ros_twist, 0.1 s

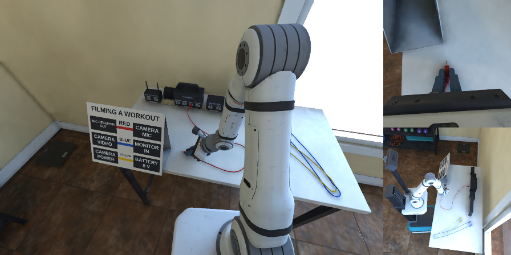R 421 197 866, 18 64 -74, 96 -27 0, 10. Base. Camera 1 155 1520, 66 4 -75, 6 -100 0

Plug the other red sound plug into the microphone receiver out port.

twist: {linear: {x: 0.000, y: 0.000, z: 0.000}, angular: {x: 0.00, y: 0.00, z: 0.00}}
gripper: {position: 0.000}
cmd_vel: {linear: {x: 0.000, y: 0.000}, angular: {z: 0.00}}
